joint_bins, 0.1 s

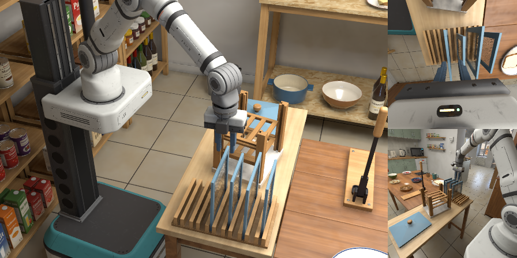R joints 22 36 82 2 59 -120, 636 -232 263, 5 1 -100, 99 11 5, 29. Torso joints 538. Camera 1003 -1265 1122, -33 74 -59, 91 41 0

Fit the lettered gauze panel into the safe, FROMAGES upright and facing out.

129 130 129 127 126 128 66 128
